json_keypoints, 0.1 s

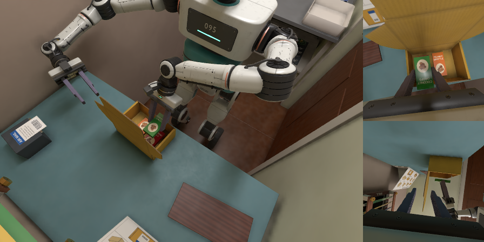R 562 -278 175, 20 96 -21, -98 21 1, 50. L 477 -8 119, 37 -2 -93, -6 -100 -1, 53. Base. Camera 733 247 794, -42 -23 -88, -57 82 6
{"right": {"points": [537.4, -393.1, 200.2, 595.7, -285.6, 174.6, 527.7, -271.1, 175.0]}, "left": {"points": [432.8, -5.8, 230.2, 475.1, -44.2, 118.5, 479.4, 28.6, 118.9]}, "base": [0.0, 0.0, 0.000]}

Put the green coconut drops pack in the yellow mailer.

{"right": {"points": [537.5, -393.3, 200.4, 595.8, -285.8, 174.8, 527.8, -271.3, 175.3]}, "left": {"points": [447.6, -55.8, 227.6, 490.1, -94.1, 116.3, 494.6, -23.0, 116.3]}, "base": [0.1, -0.1, 0.000]}
